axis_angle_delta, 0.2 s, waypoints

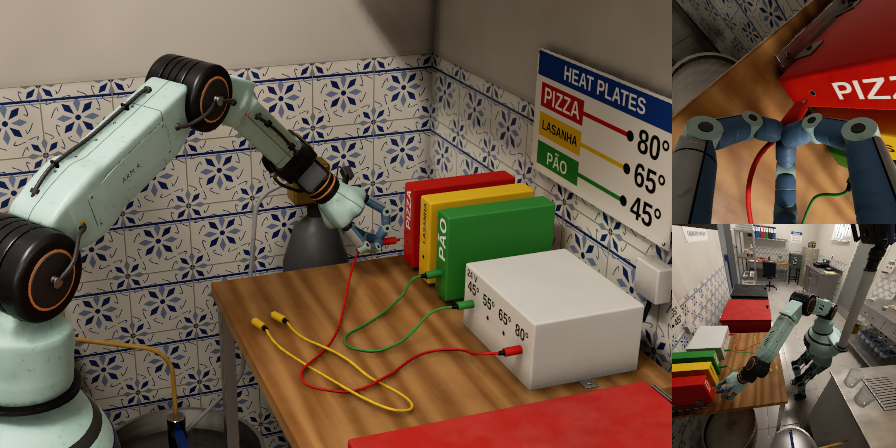R 626 415 61, 68 -4 -73, 31 -89 33, 1, tips 0 -9 133, 4 3 130, -8 7 134. Base. Camera -13 -1258 817, 29 88 -37, 95 -31 0

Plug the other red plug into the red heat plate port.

position: 0.8 0.0 0.0; rotation: -0.01 0.23 -0.97 2.5; gripper: 0.0; thumb: 0.0 1.1 -0.9; index: -0.9 -0.6 -0.7; middle: 1.4 -1.0 -1.3
base: 0.0 0.0 0.0
